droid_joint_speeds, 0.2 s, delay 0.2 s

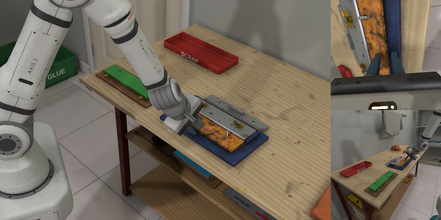R joints 7 23 131 -73 -17 -42, 564 -1 802, 53 22 -82, -76 -30 -57, 24. Torso joints 378. Base. Camera 139 -825 1586, 29 73 -62, 93 -37 1

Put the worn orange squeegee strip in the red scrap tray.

[0.00, 0.05, 0.00, 0.15, -0.02, -0.16, 0.78, 0.000, 0.000, 0.000, 0.00]
